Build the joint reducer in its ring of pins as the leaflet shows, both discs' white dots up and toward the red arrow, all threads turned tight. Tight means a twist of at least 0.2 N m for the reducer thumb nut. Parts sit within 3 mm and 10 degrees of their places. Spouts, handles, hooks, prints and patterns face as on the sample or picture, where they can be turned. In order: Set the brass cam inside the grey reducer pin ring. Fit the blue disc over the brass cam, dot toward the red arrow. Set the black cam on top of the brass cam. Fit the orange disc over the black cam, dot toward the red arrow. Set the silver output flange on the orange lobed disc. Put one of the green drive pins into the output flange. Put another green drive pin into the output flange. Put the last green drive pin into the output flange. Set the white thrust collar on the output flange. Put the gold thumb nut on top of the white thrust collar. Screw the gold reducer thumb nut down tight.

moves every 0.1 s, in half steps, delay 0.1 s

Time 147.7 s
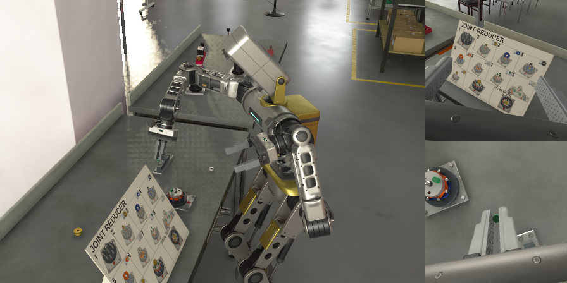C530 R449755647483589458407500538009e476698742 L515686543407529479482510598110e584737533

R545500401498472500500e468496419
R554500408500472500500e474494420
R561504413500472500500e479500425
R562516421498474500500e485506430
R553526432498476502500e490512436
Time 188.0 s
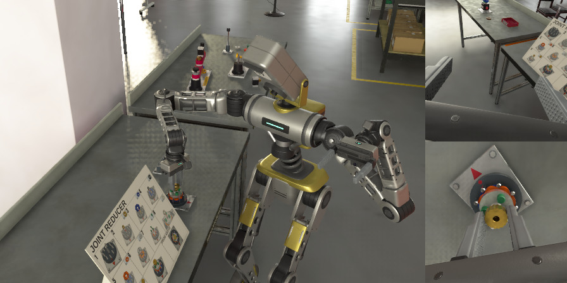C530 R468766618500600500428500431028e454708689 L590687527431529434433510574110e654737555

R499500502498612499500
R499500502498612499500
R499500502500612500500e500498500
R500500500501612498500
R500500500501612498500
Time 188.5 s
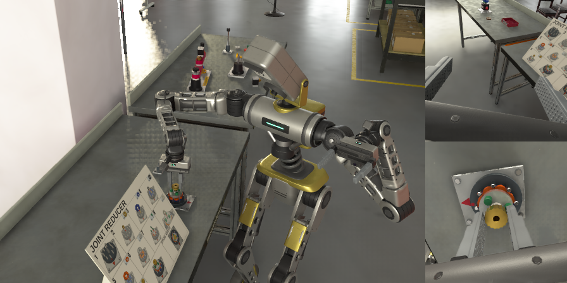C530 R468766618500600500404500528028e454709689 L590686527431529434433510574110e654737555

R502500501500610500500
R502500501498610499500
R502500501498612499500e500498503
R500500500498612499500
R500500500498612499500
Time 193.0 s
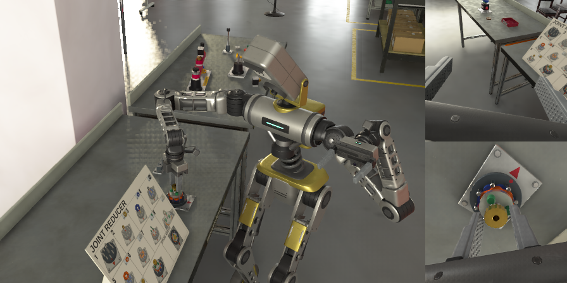C530 R468766618500600500565500424035e454708689 L590686527431529434433510574110e654737555

R500500500500388500500
R499500502500396500500
R500500500500436500500
R500500500500478500500
hold
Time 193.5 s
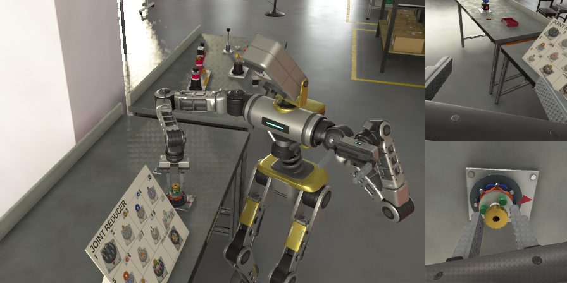C530 R468766618500600500600500503035e454707689 L590686527431529434433510574110e654737555

R500500500500500500486
hold
hold
hold
R500500500500508500500
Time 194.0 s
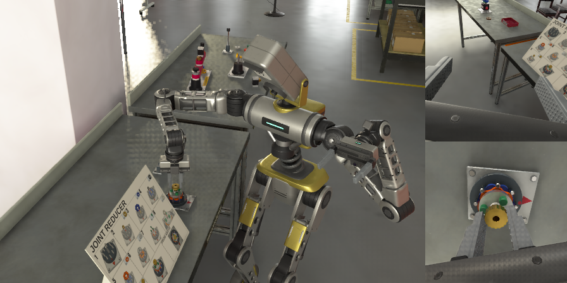C530 R468766618500600500600500505028e454707689 L590686527431529434433510574110e654737555

R500500500500546500500
R500500500500588500500
R500500500500608500500e500494497
R500500500500610500500
R500500500500610500500
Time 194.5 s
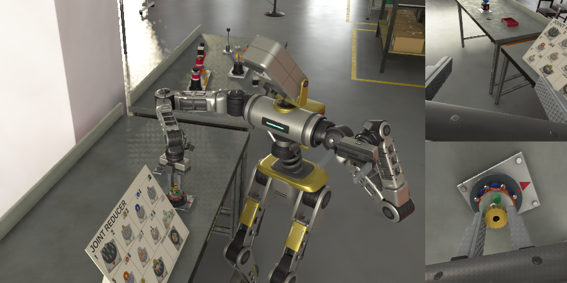C530 R468766618500600500583500444028e454707689 L590687527431529434433510574110e654737555

R500500500500612500500
R500500500500612500500
R500500500500612500500
R500500500500612500500
R500500500500612500500e500496497
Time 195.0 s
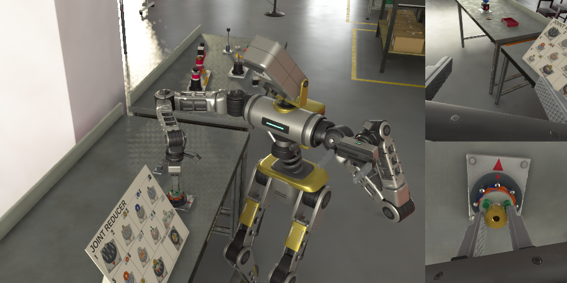C530 R468766618500600500493500400028e454708689 L590686527431529434433510574110e654737555

R500500500500612500500
R500500500498612499500
R500500500498612499500
R500500500500612500500
R500500500500610500500
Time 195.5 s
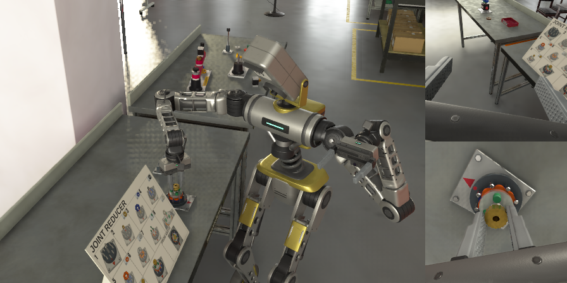C530 R468766618500600500410500457028e454708689 L590686527431529434433510574110e654737555

R500500500500610500500e500496497
R500500500500612500500
R500500500498612499500
R500500500498612499500
R500500500500612500500
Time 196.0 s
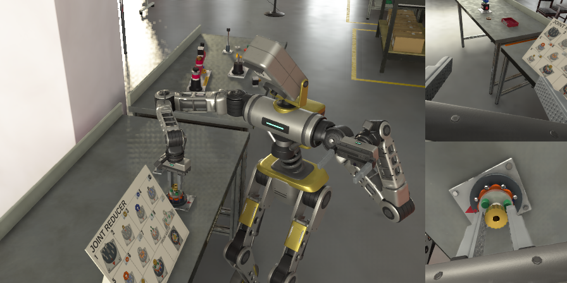C530 R468766618500600500417500556028e454709689 L590687527431529434433510574110e654737555

R500500500498612499500
R500500500498612499500e500498503
R500500500500612500500
R500500500498610499500
R500500500498610499500
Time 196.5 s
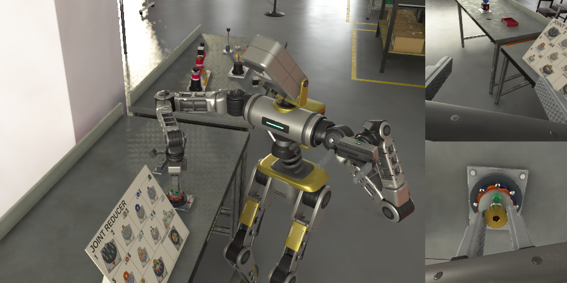C530 R468766618500600500507500600028e454709689 L590686527431529434433510574110e654737555

R500500500500612500500
R500500500500612500500e500500500
R500500500500604500500
R500500500500566500500
hold
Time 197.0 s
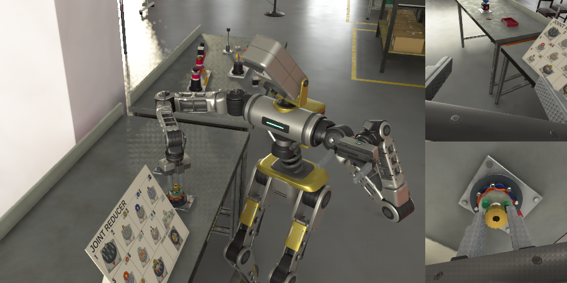C530 R468766618500600500586500550028e454710689 L590686527431529434433510574110e654737555

hold
hold
R500500500500500500510
R500500500500500500507
hold
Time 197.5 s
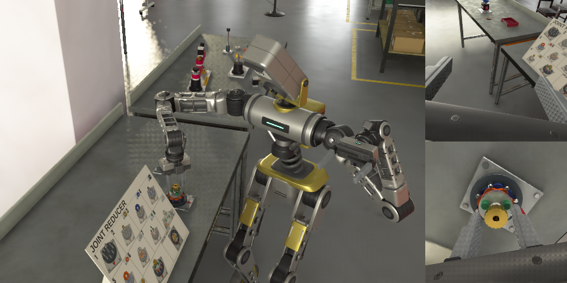C530 R468766618500600500589500546037e454710689 L590687527431529434433510574110e654737555

hold
R500500500500476500500
R500500500500430500500
R500500500500400500500
R500500500500390500500e499492502
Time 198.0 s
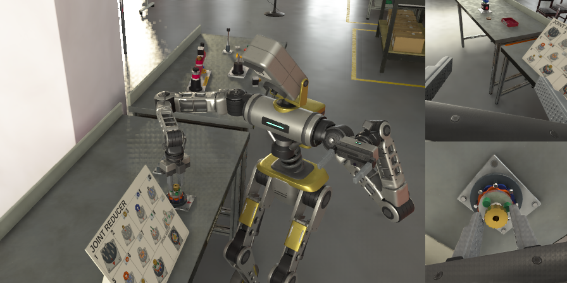C530 R468766618500600500568500573035e454710689 L590686527431529434433510574110e654737555

R500500500500388500500
R500498500500388500500
R500500500500388500500
R500500500500388500500
R501500498500390500500
